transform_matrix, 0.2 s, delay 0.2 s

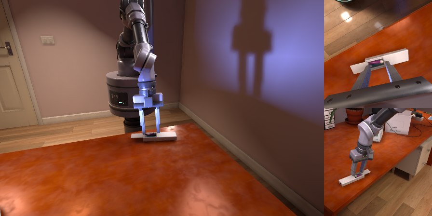R 455 407 793, 14 16 -98, -51 86 7, 45. Camera 963 692 1126, -84 -39 -38, -43 90 1
matrix: -0.851 -0.506 0.143 0.455 -0.484 0.860 0.162 0.407 -0.205 0.068 -0.976 0.793; gripper: 0.045

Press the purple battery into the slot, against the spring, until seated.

matrix: -0.850 -0.506 0.144 0.457 -0.485 0.860 0.159 0.404 -0.205 0.065 -0.977 0.788
